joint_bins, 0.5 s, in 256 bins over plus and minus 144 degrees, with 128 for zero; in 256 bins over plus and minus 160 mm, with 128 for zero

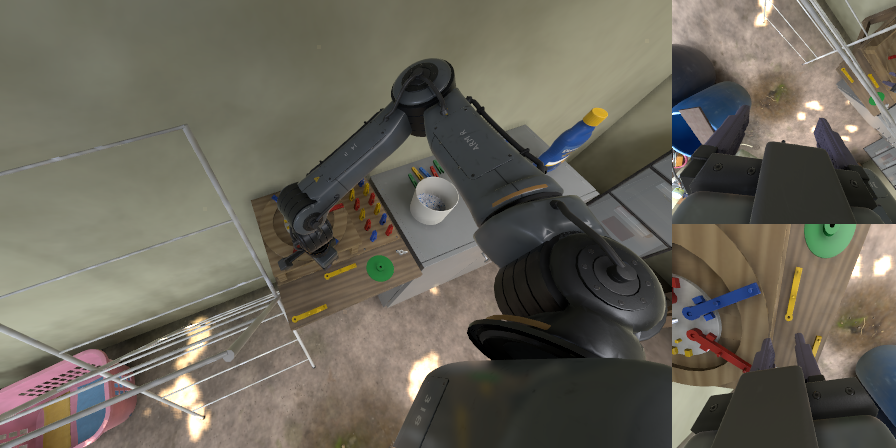R joints 90 44 -118 116 -69 -13 -99, 379 -242 135, -1 -8 -100, -98 20 -1, 32. L joints 167 46 -126 128 -82 53 159, 320 250 554, 0 0 -100, 0 -100 0, 94. Torso joints 528. Base. Head -55 62. Camera 197 -53 835, 27 -39 -88, -82 -58 0

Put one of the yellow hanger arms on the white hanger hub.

117 118 129 125 133 120 150 86 128 128 128 128 128 128 128 255 129 128 128 128 128 128
